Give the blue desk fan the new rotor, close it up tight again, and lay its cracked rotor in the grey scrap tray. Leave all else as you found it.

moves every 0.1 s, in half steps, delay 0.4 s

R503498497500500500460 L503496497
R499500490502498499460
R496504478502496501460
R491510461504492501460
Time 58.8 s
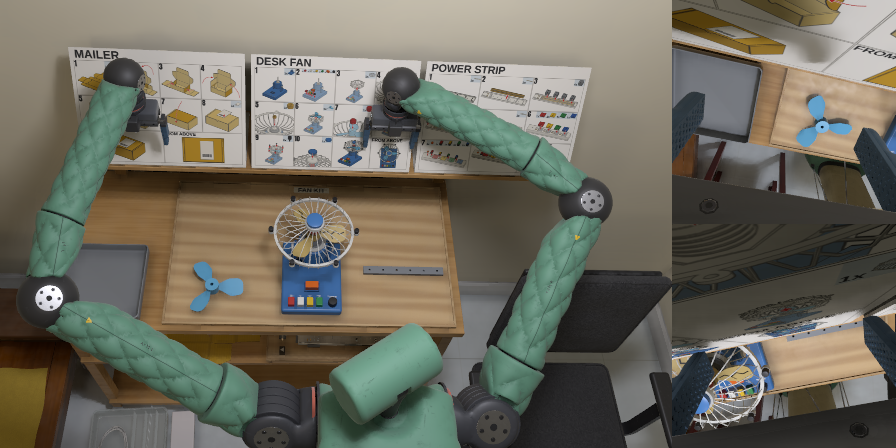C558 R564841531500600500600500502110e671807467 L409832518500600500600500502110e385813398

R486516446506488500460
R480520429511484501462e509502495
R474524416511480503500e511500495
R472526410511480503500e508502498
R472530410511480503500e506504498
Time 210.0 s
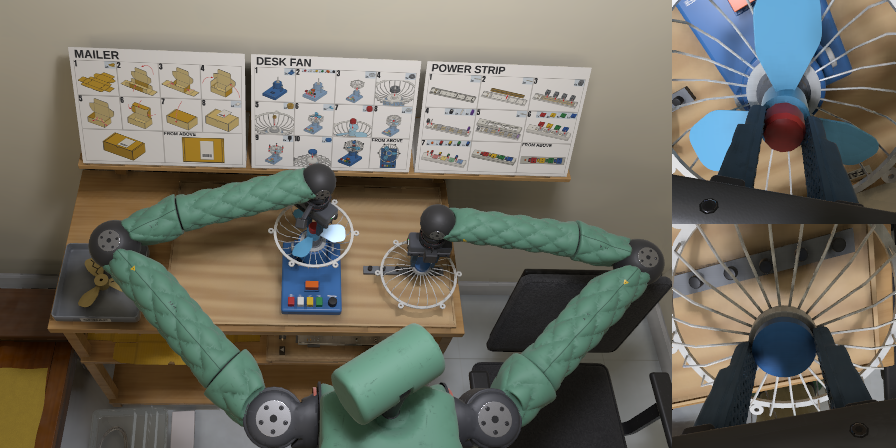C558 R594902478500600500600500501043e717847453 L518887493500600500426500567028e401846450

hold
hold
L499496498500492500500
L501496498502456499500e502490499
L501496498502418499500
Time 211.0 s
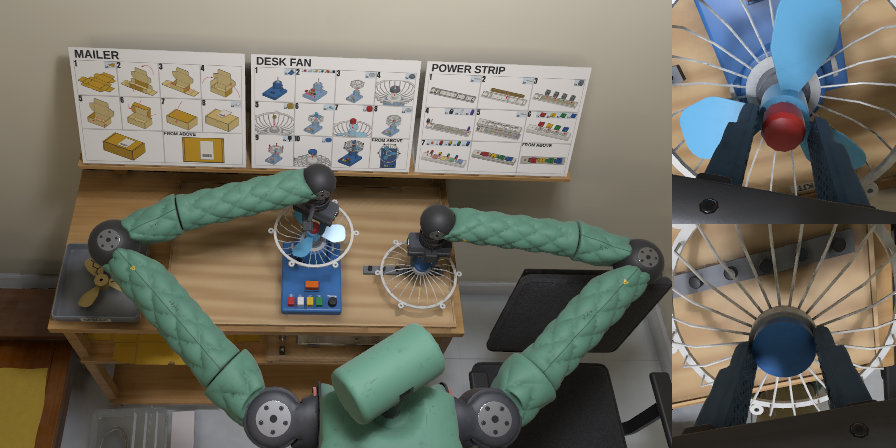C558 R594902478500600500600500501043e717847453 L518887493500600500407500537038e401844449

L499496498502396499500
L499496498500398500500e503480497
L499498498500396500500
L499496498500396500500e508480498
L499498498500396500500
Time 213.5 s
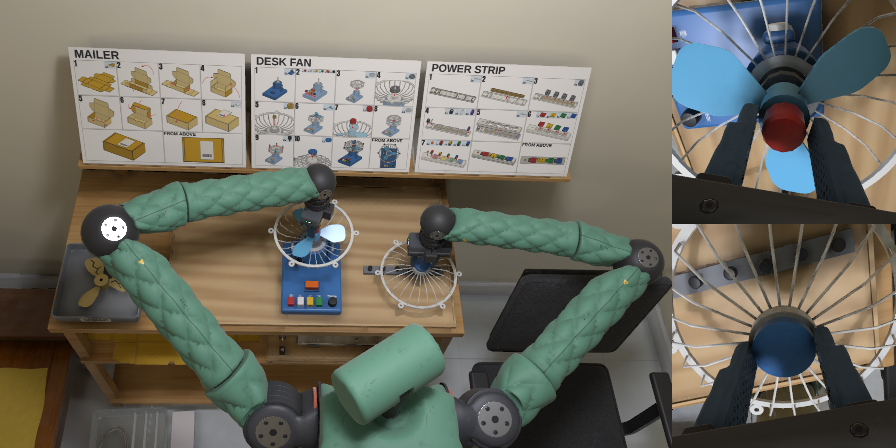C558 R594902478500600500600500501043e717847453 L518887493500600500522500598038e409806435

L499498496502502499462
hold
L499496498500500500500
L499496498
L499496498500506500500
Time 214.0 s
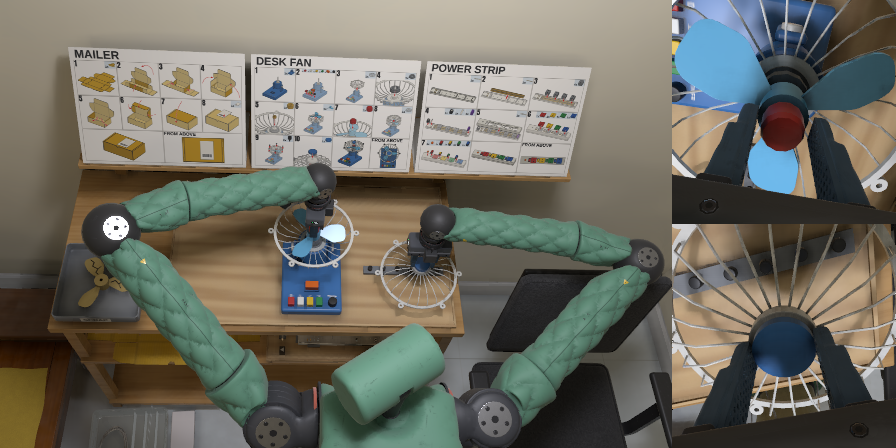C558 R594902478500600500600500501043e717847453 L518887494499600500504500600038e411804434

L499496498500544500500e498516515
L499498498500582500500
L499498498500600500500e490540524
L499498498500604500500
L499496498500606500500e492540523
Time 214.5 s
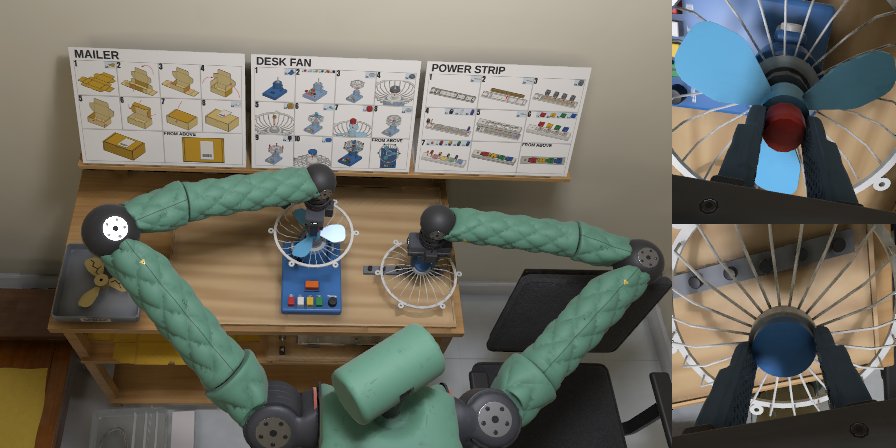C558 R594902478500600500600500501043e717847453 L518887493499600500510500599028e410804434

L499496498500606500500
L499496496500604500500e496538524
L499496496498606501500
L499496496500604500500e498534521
L499496496500604500500
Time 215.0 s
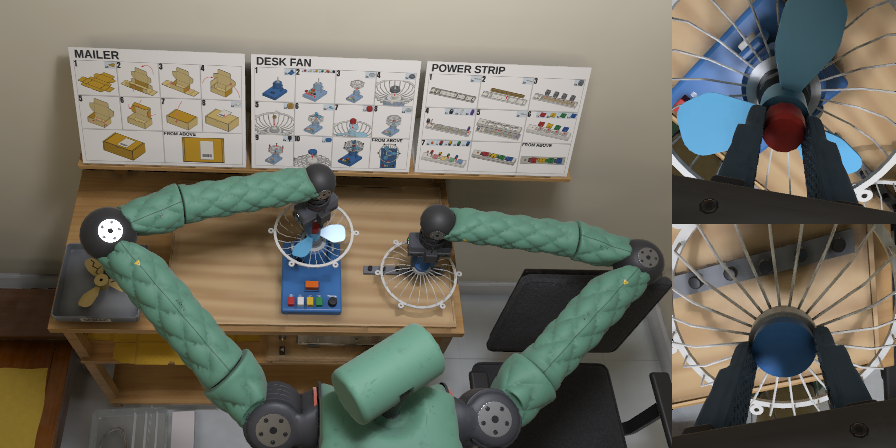C558 R594902478500600500600500501043e717847453 L518887494500600500586500551028e406813437

L499498496501604502500e500532521
L499498496501606502500
L499496496501604502500e501530518
L499496496501604502500
L499496496501606502500e501528518
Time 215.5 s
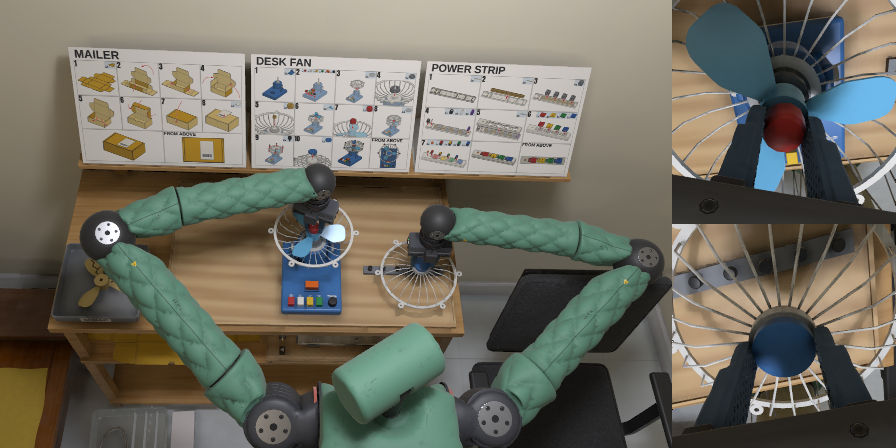C558 R594902478500600500600500501043e717847453 L518887494500600500591500458028e404822441

L497496497501604502500
L498496499500602500500e502526516
L498496499500604500500
L498498499501606502500e502526516
L498498499500604500500
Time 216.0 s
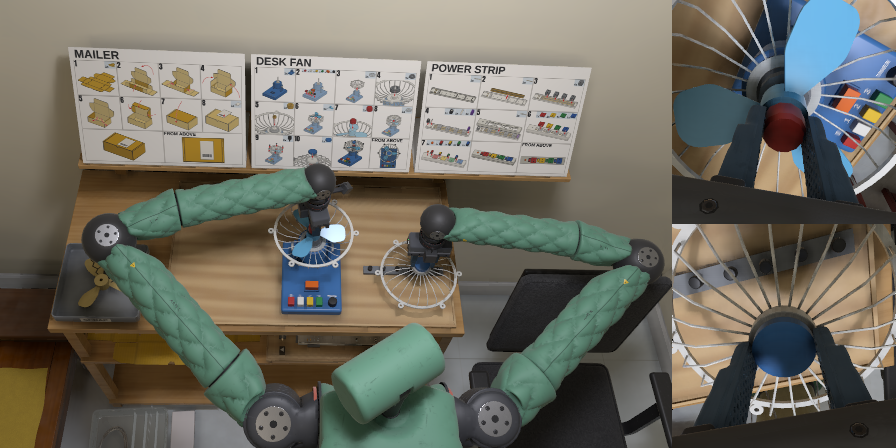C558 R594902478500600500600500501043e717847453 L518887493500600500516500401028e402830444

L499498498500606500500e500528515
L499498498500604500500
L499496498500604500500e502526514
L499496498500606500500
L499496498500606500500e504526513
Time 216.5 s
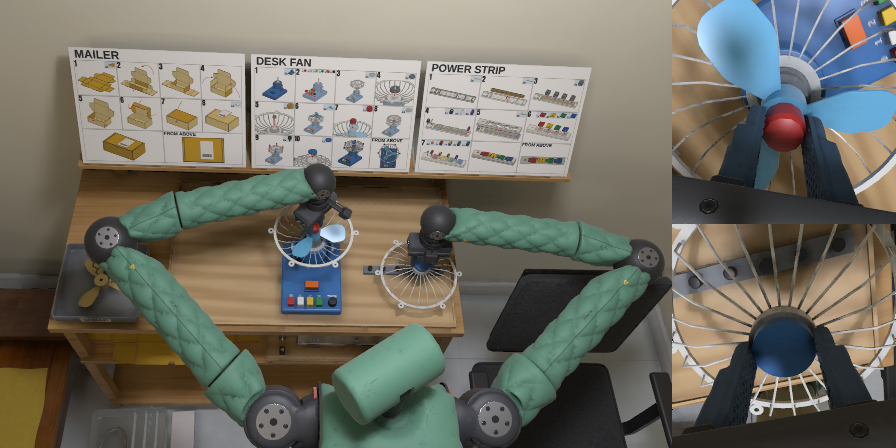C558 R594902478500600500600500501043e717847453 L518887493500600500427500431028e401837446

L499496498500604500500
L499496498500604500500e501526512
L499496498500596500500
L499496498500562500500
hold
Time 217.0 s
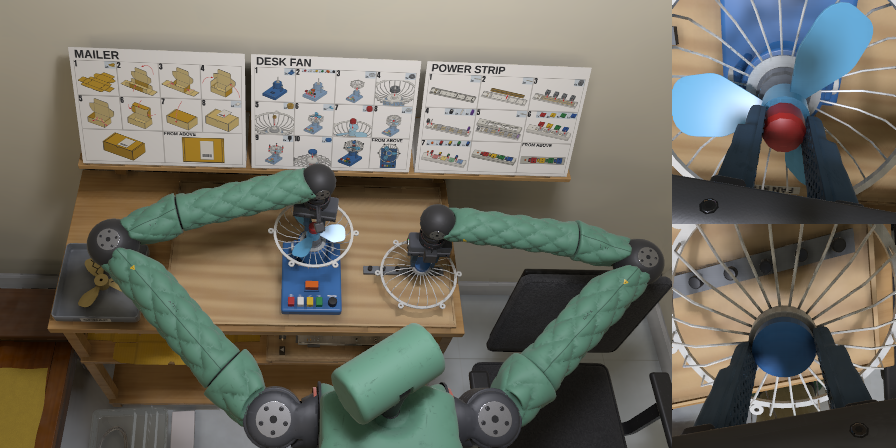C558 R594902478500600500600500501043e717847453 L518887493500600500402500522028e401843449

hold
L499496498500500500500
hold
L499496498500500500510
hold
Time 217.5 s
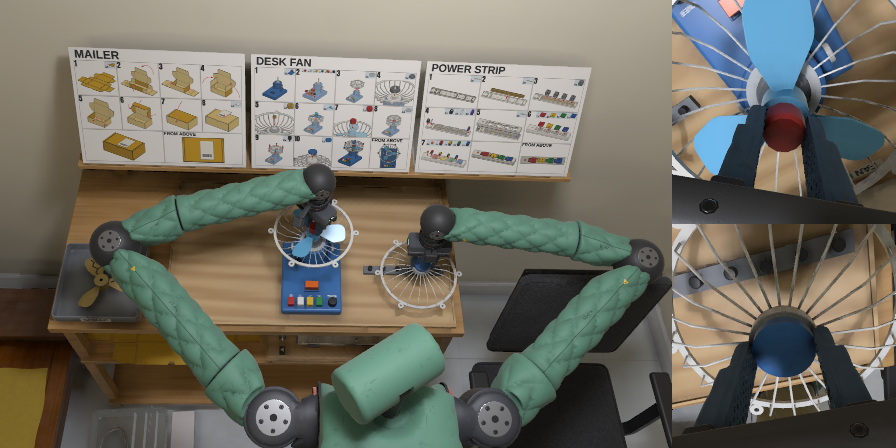C558 R594902478500600500600500501043e717847453 L518887493500600500429500571028e401847450

hold
L501498498
L501498498500492500500e503498503
L499498498502456499500e504488499
L499496498502418499500
L501498498500402500500e504484499
L501498498500398500500
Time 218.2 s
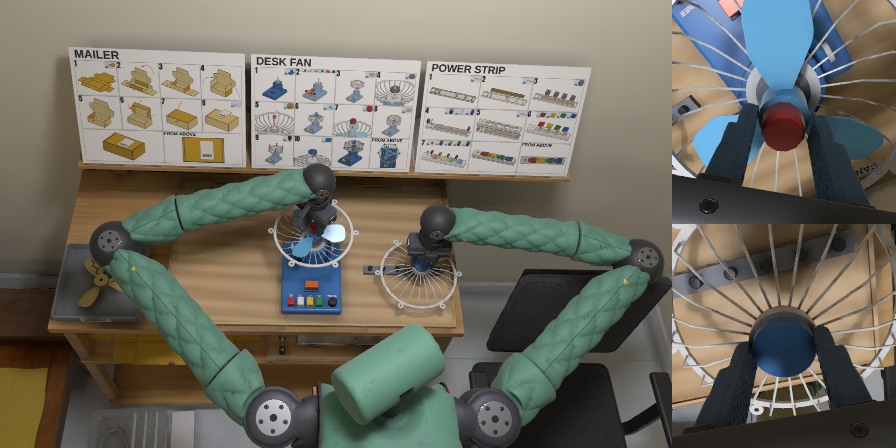C558 R594902478500600500600500501043e717847453 L518887493500600500429500571038e401847450

L499496498500396500500e503480497
L499496498500396500500
L499496498500396500500e503480497
L499498498500396500500
L499496498502394499500e505480496
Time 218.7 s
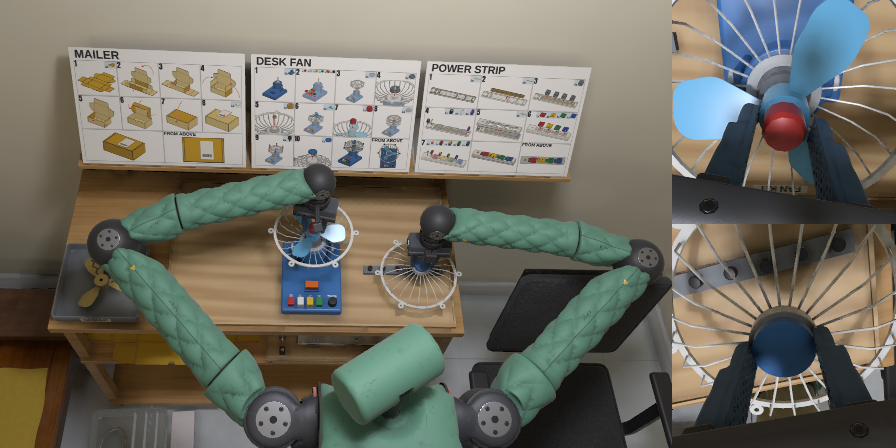C558 R594902478500600500600500501043e717847453 L518887493500600500400500508038e401842449

L501498496500396500500
L501496496500396500500e508478498
L499498498500394500500
L500496500500396500500e507476496
L499498498500396500500
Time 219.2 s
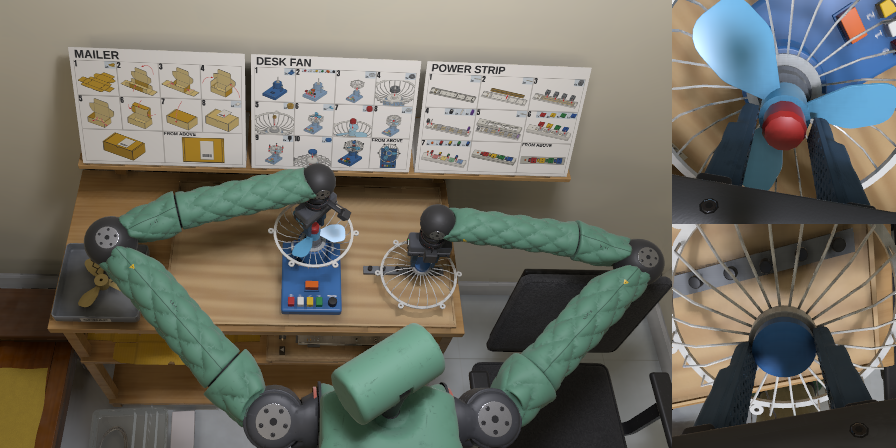C558 R594902478500600500600500501043e717847453 L518887494500600500437500422038e401836446

L499496498500394500500e509474495
L499496498500396500500
L499496498500394500500e510476497
L501498498502394499500
L501498498502396499500e512474497
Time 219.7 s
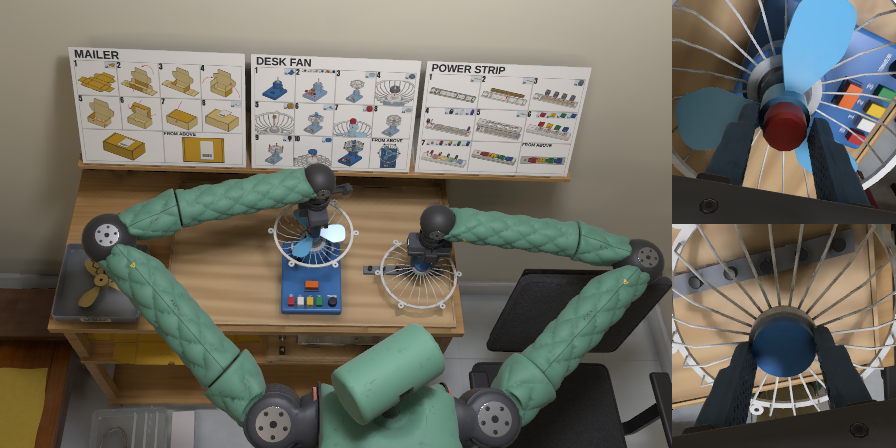C558 R594902478500600500600500501043e717847453 L518887493500600500529500404038e402829444

L499498498500394500500
L499496496500396500500e513472494
L499496498500396500500
L499496498500396500500e515470494
L499498498500396500500
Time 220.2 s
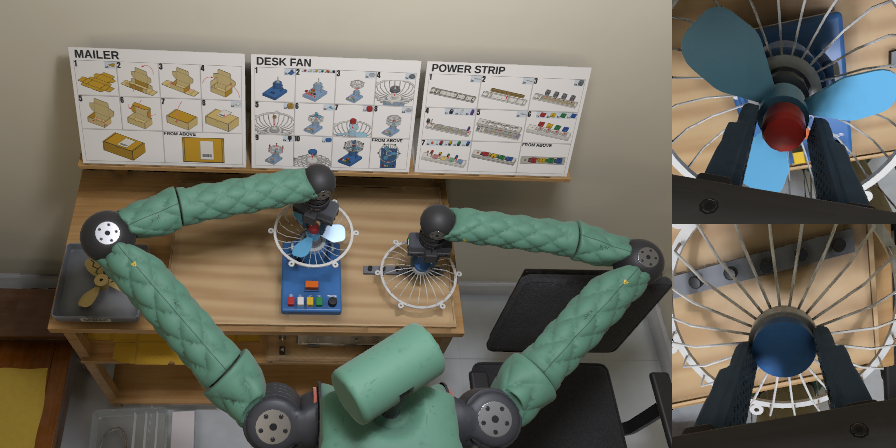C558 R594902478500600500600500501043e717847453 L518887494500600501595500470038e404822441

L501496498502394499500e517466493
L499498498502396499500
L499496498500396500500e521464492
L499498496500404500500
L501496498502440499500
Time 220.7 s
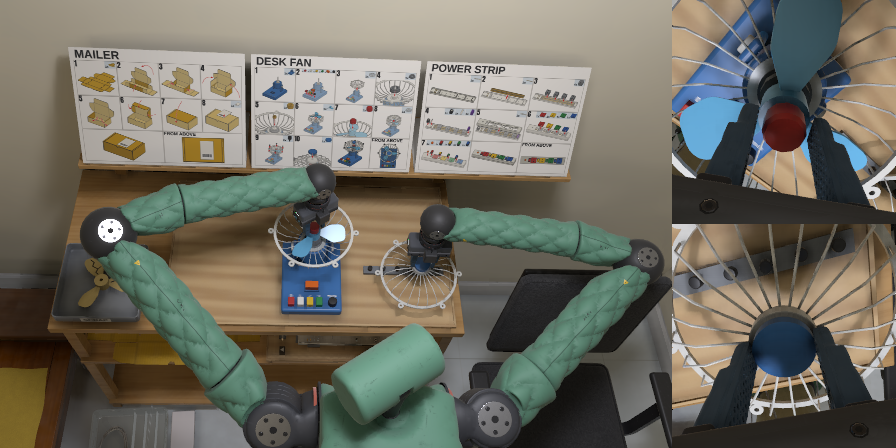C558 R594902478500600500600500501043e717847453 L518887493500600500578500562038e407813437

L499498498500476500500
hold
hold
hold
L501496496502500499462
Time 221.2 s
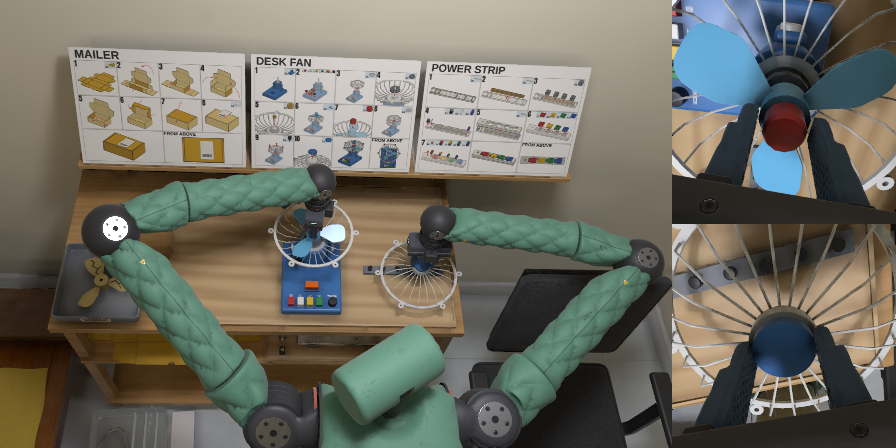C558 R594902478500600500600500501043e717847453 L518887493500600500506500600038e410804434

hold
hold
hold
hold
hold
